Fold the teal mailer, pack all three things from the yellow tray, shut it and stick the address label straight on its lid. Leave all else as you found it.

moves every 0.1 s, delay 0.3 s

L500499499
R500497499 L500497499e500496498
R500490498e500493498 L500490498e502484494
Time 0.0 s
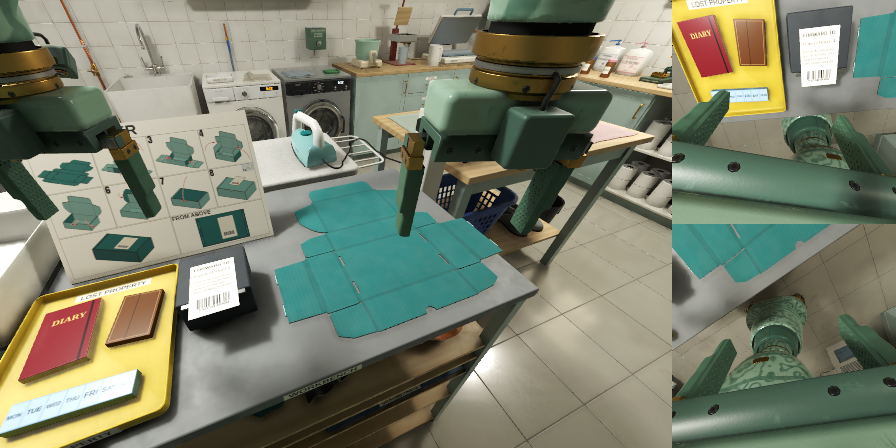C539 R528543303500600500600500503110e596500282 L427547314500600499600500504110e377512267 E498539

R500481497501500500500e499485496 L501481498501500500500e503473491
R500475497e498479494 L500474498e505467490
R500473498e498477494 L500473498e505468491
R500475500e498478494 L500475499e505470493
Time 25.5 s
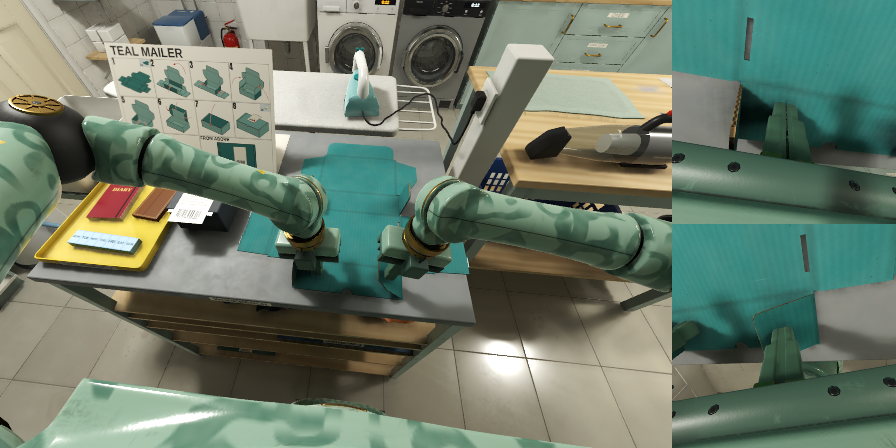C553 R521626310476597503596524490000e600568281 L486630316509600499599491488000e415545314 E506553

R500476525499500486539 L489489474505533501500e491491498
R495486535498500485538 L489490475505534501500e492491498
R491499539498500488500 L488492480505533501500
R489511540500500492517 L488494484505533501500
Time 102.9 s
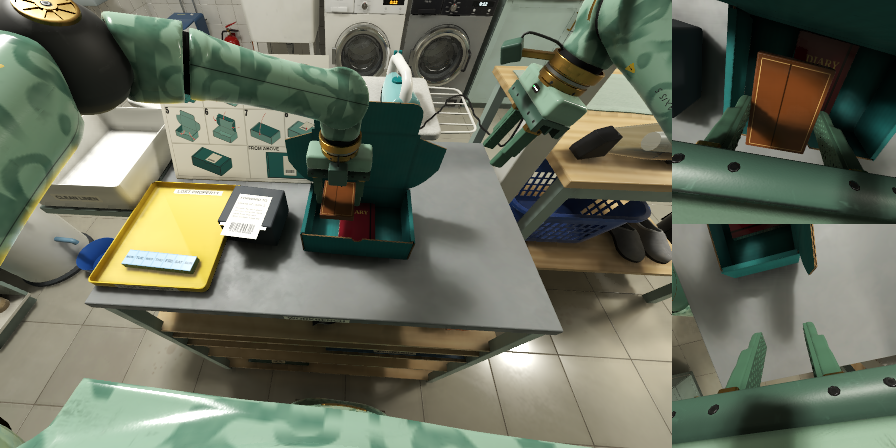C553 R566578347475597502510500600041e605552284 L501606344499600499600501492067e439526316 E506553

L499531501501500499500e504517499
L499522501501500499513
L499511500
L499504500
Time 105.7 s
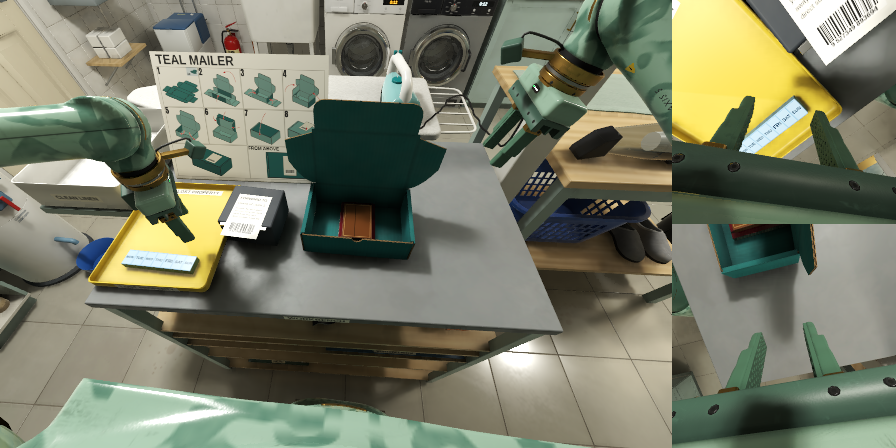C553 R566578347475597502510500600041e606552284 L417607328500600500535500406057e368533278 E506553

L472531490500523500500
L484524494500513501500
L495508498
hold
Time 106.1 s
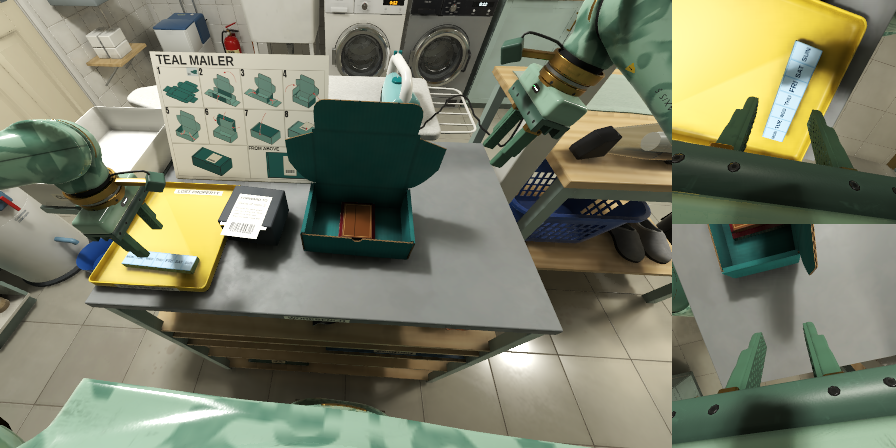C553 R566578347475597502510500600041e606552284 L401615322501600500492500400054e362537266 E506553

hold
L503513498
L505526497e504501511
L504526498
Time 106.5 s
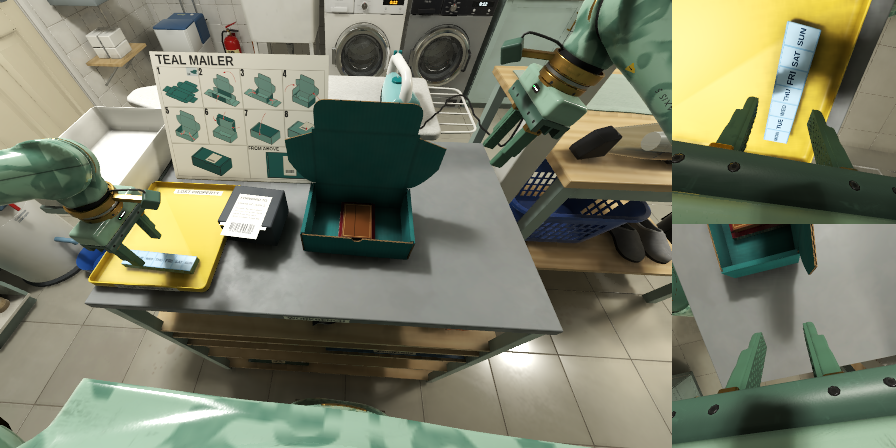C553 R566578347475597502510500600041e605552284 L400617322500600500489500401054e362538265 E506553

L501518499
L500513499
L500508499
L500504500
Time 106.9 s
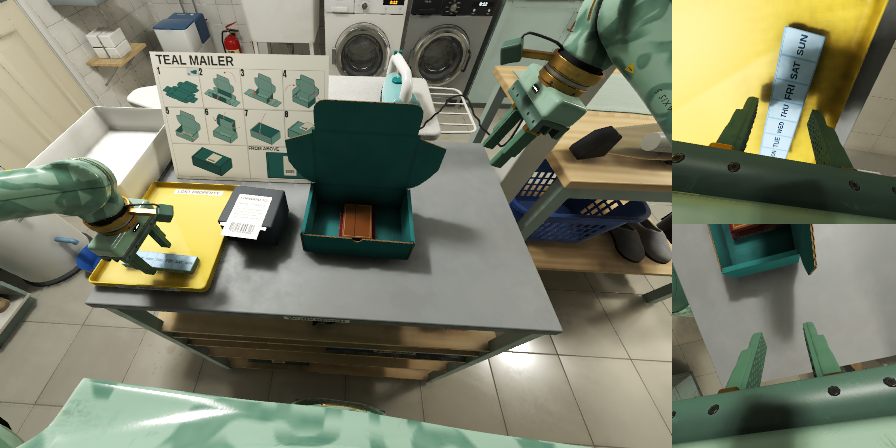C553 R566579347475597502510500600041e605552284 L401627321500600500489500401054e364539269 E506553

hold
hold
L500499499500500500475
hold
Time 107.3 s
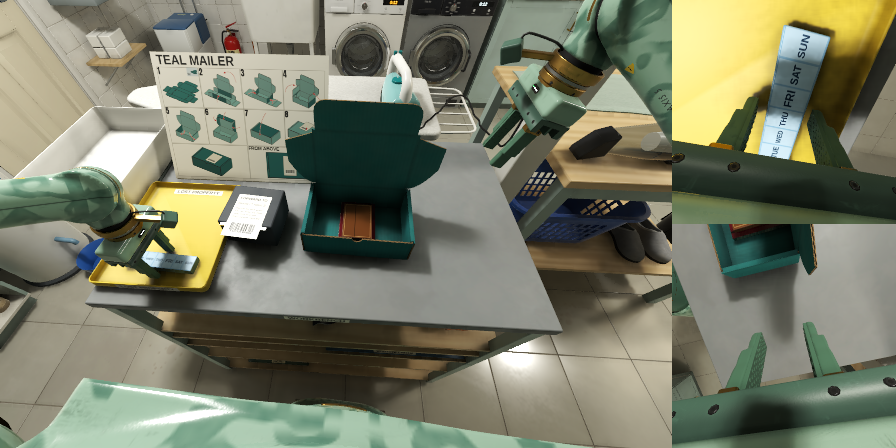C553 R566579347475597502510500600041e605552284 L401630321500600500489500401054e364539270 E506553

hold
hold
L500496500
L500480500500500500494
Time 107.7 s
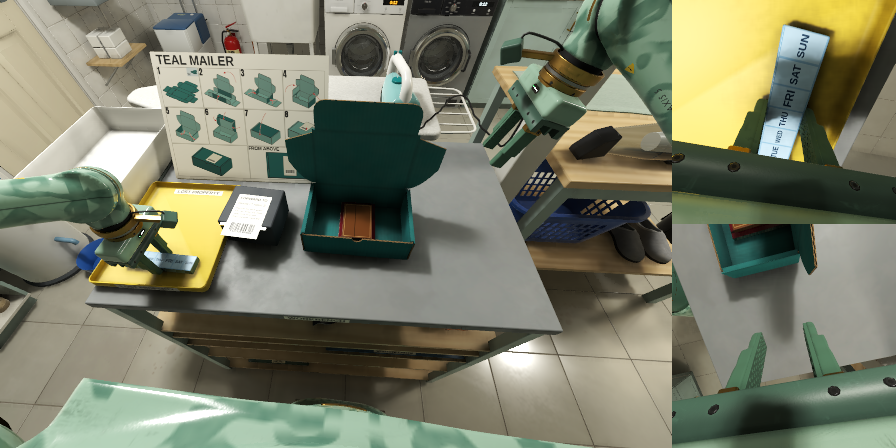C553 R566579347475597502510500600041e605552284 L401630321500600500489500401035e364539270 E506553

L500466499
L500473499
hold
hold
L500499500
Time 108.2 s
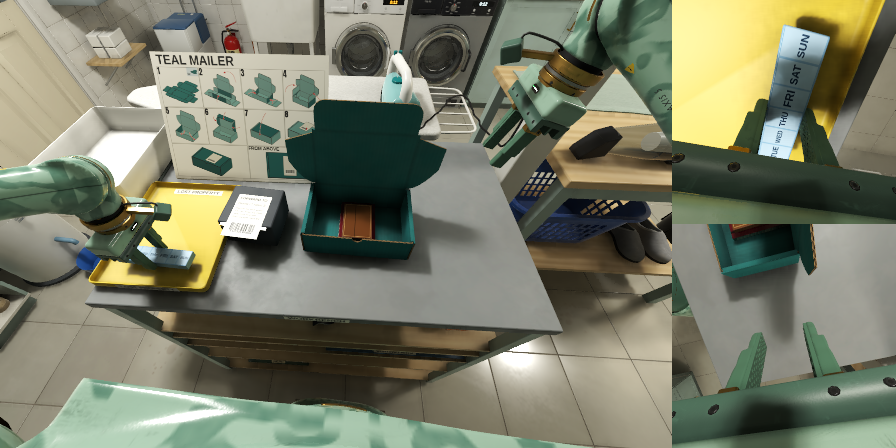C553 R566579347475597502510500600041e605552284 L401622321500600500489500401035e363538267 E506553

hold
L501494499
L502472500
L507451502
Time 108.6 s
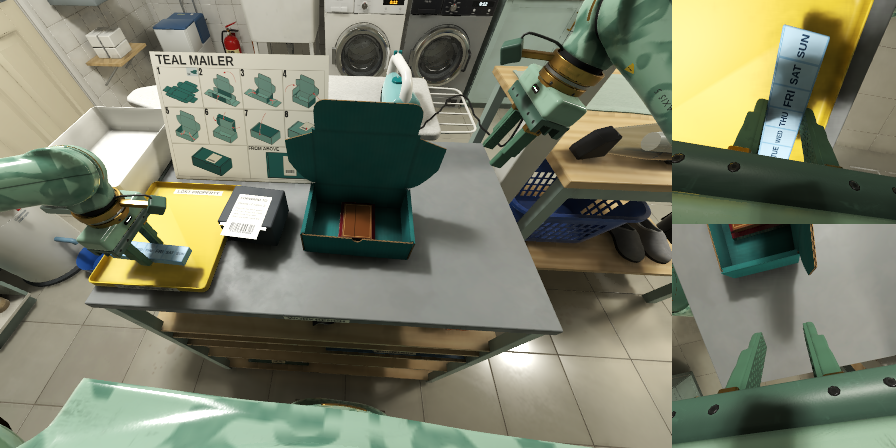C553 R566579347475597502510500600041e605552284 L401620321500600500489500401035e362538266 E506553

L527460508
L550482516499499500500
L562497522e529484558
L565500524500499500500e535486557
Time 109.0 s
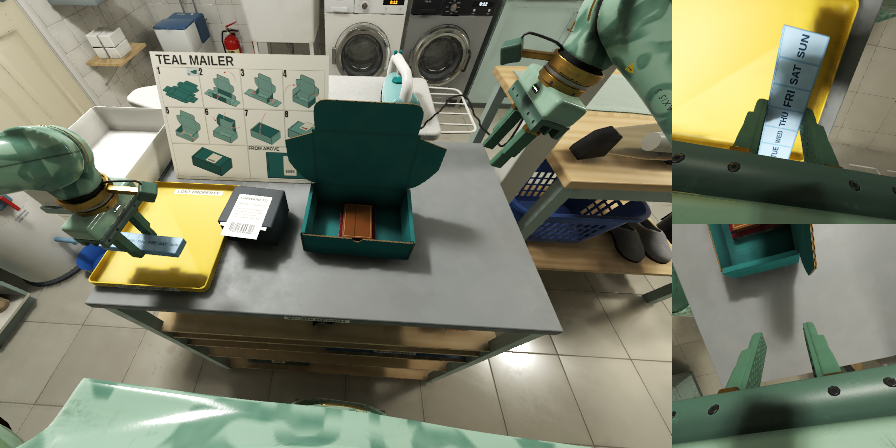C553 R566578347475597502510500600041e606552284 L404606322500600501489501401035e363535267 E506553

L565499523e541489554
L564499521
L565500520501499499500
L566500519
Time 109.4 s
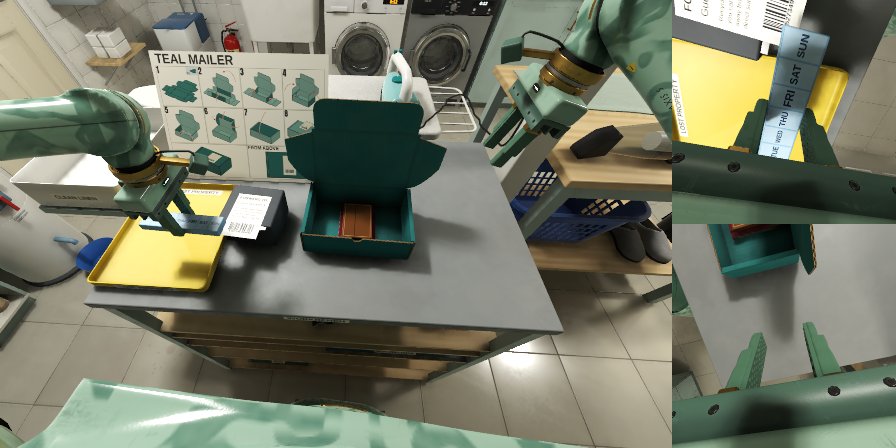C553 R566578347475597502510500600041e605552283 L429605331499600499490499400035e377530290 E506553

L567500515
L567500511
L569500508
L568500506e562499519
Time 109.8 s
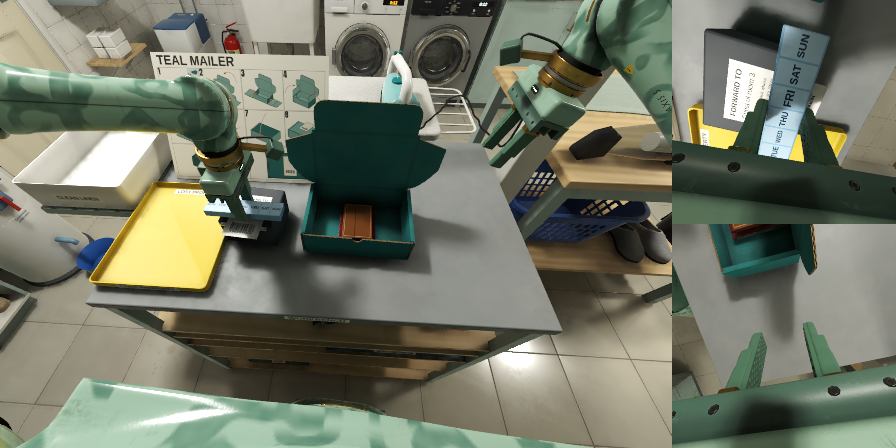C553 R566579347475597502510500600041e605552284 L454605339500600499491499400035e394529304 E506553

L569501505
L566502505501500500500
L557508504
L543516503
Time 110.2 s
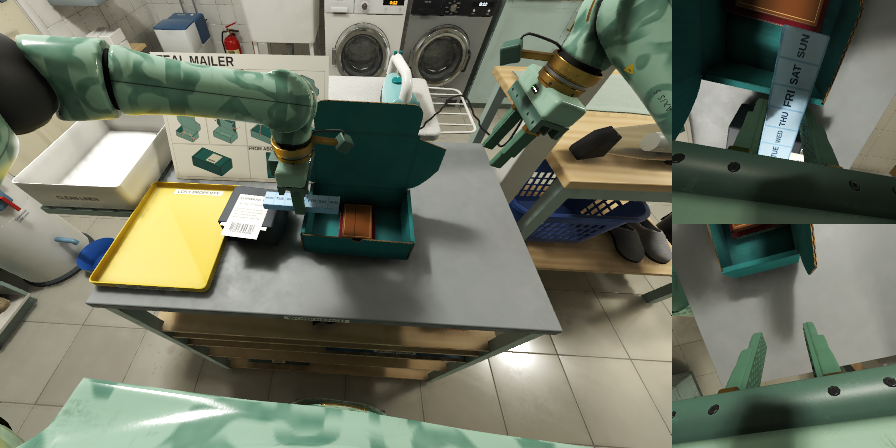C553 R566579347475597502510500600041e605552284 L482606342500600499491499400035e419529315 E506553

L523527502
L508533501
L500530501
L498522501501500499513
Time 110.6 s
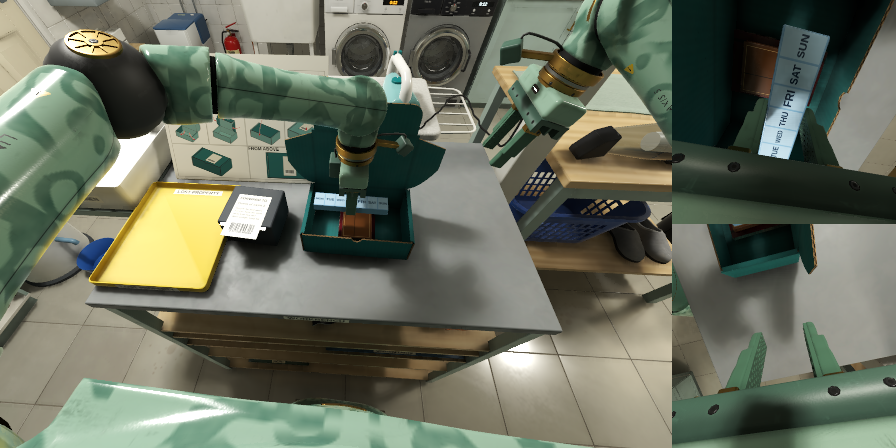C553 R566579347475597502510500600041e605552284 L506610344499600499491499400035e442533317 E506553

L499512500
hold
hold
hold
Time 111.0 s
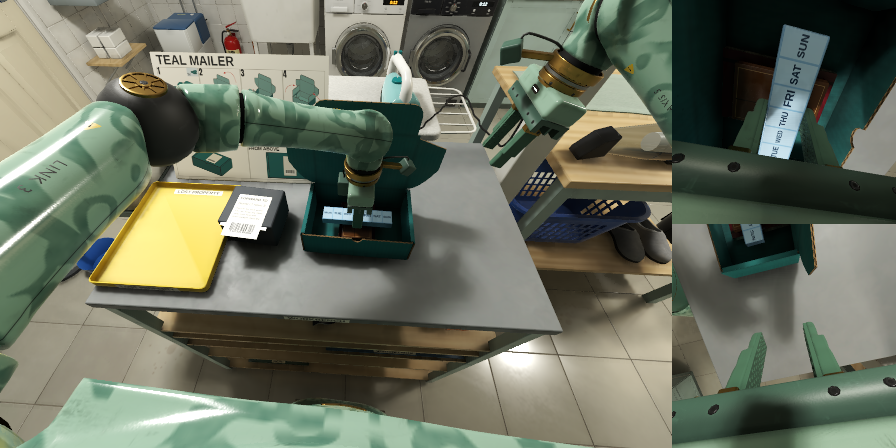C553 R566579347475597502510500600041e605552284 L508622344500600500491500400048e446542316 E506553

hold
L498474499
L494448499500500499497e485463502
L482440498500500498500
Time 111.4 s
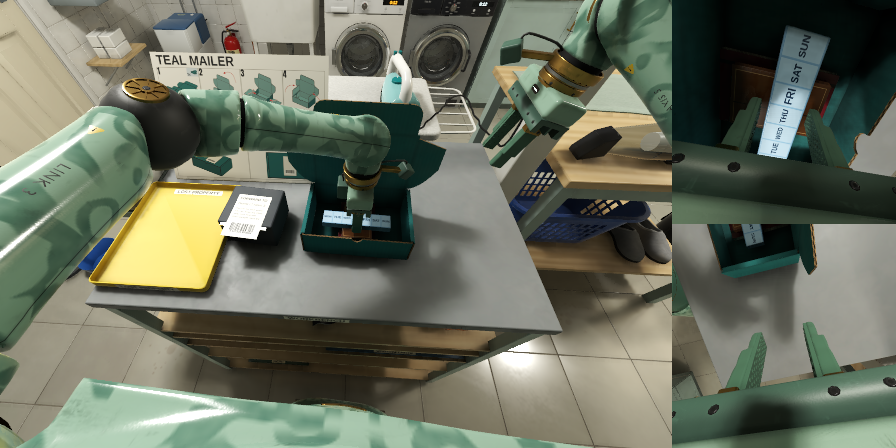C553 R566579347475597502510500600041e605552284 L508623344500600500491500400048e446542316 E506553

L469445496499500497497
L459450498498500495500
L455455501497500494500
L453458508497500493500
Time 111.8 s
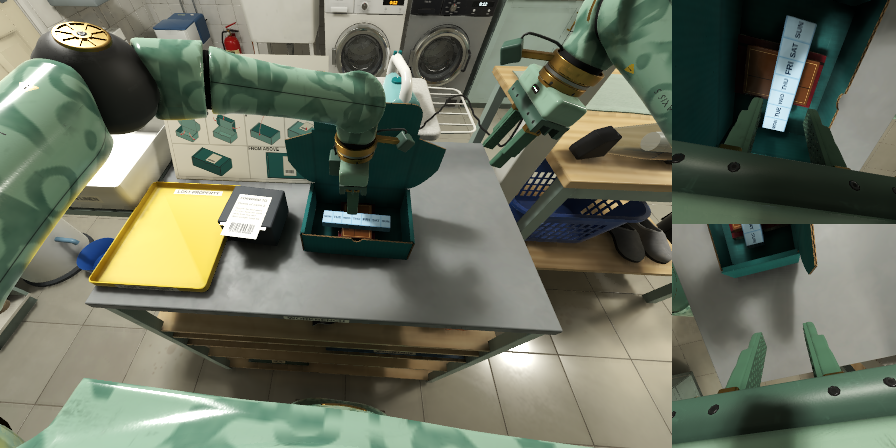C553 R566579347475597502510500600041e605552284 L503604344503600501491501400042e439531317 E506553

R497499502 L453462517498500492500
R485496516499499500500 L455468528498500491500
R470495531 L459476537498500491500
R461500534499499500500 L474491546498500492500
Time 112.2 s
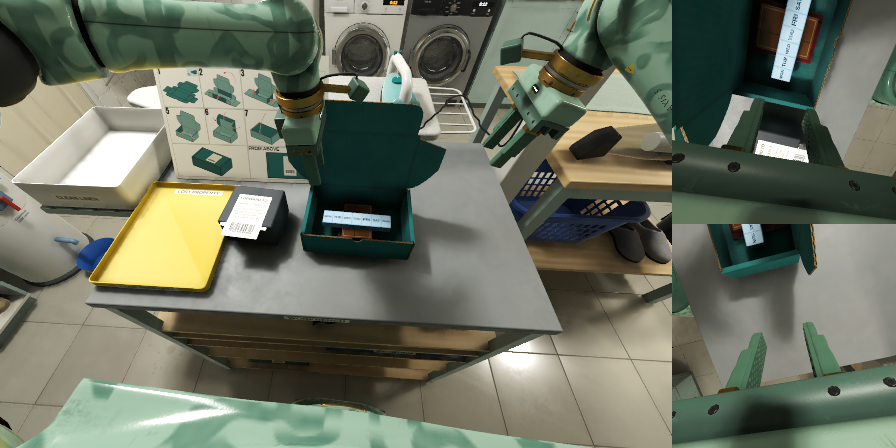C553 R566579347475597502510500600041e605552284 L482583348514599498491499400042e412521312 E506553

R460507529 L490504548499500495500
R476507516500500500500 L501507530499500498500
R492502505
hold
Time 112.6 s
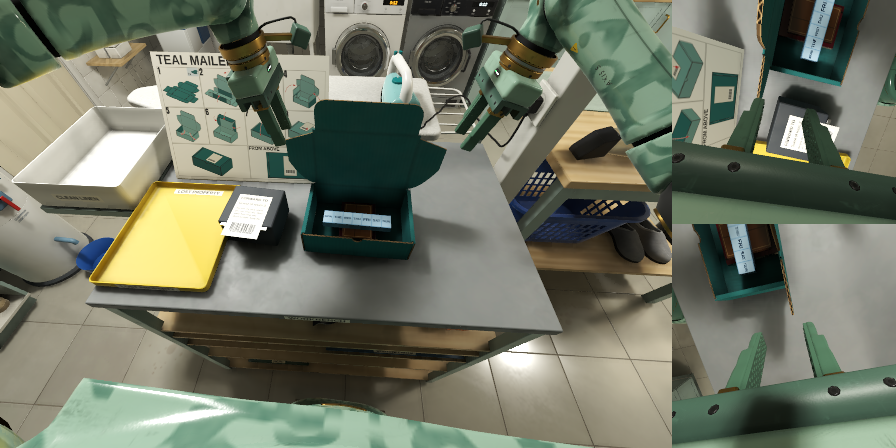C553 R552579360475597499508503600041e589549295 L471579365525597495491497400042e411525312 E506553

hold
hold
R500500500
L501500500
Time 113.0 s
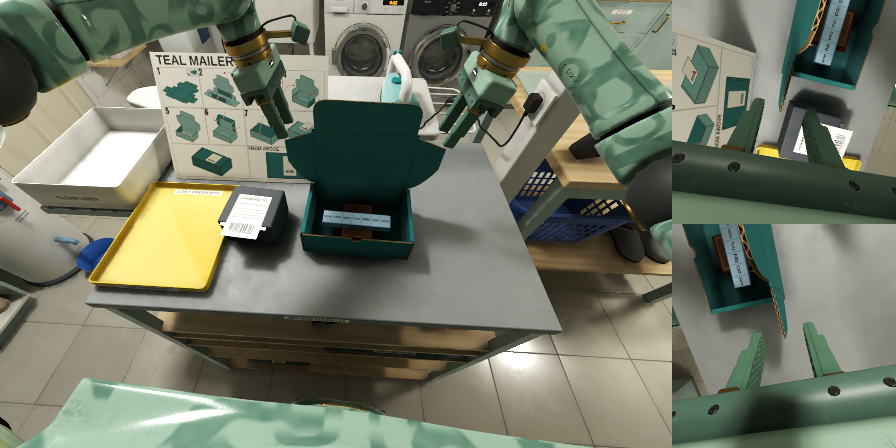C553 R550580361474597500508502600041e586549297 L471579368526597495491497400042e413526314 E506553

hold
hold
hold
R498513499499500501495 L504513499500500500494
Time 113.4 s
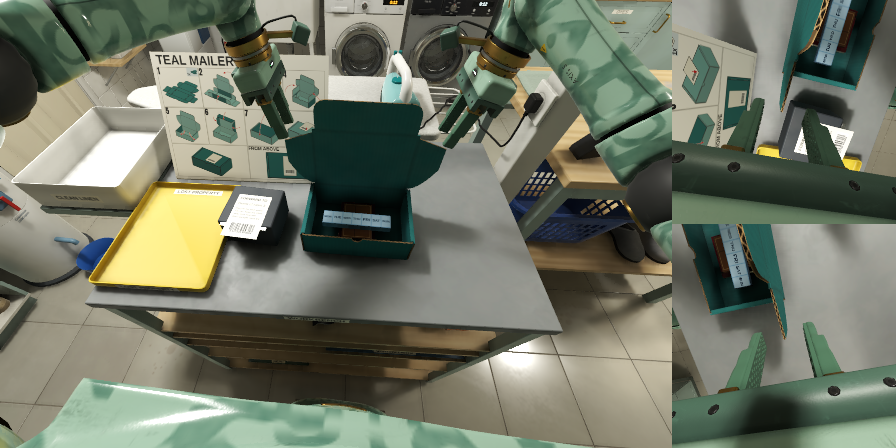C553 R550580361474597500508502600041e586549296 L471580368526597495491497400042e413526313 E506553

R496527498499500501489 L508527497499500500488e504510502
R494532498 L510532498
R493527499 L508527498
R495516499 L504516498
hold
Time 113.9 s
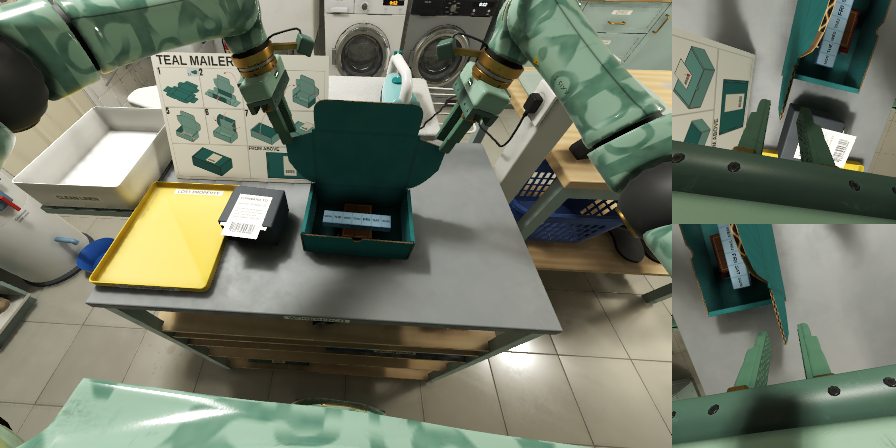C553 R549587361474596499508504600030e585555295 L473587368525597494491496400030e415530314 E506553

hold
R501499499500500500470 L500499500501500500470
hold
L500499499500500500500
